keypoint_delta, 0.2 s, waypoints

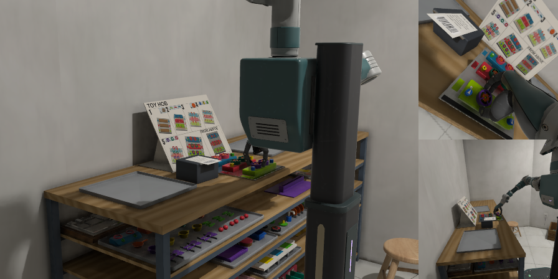R 183 439 1738, 1 100 -1, -84 1 54, 42, tips 14 17 124, 24 74 125, 7 73 125, -10 43 57, -22 41 51. Base. Camera 484, 0 20 98, 100 0 0

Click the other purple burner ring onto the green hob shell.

R499498501521501486481501512t501488500i500516500m500515500r500498506l500498505 B500500500
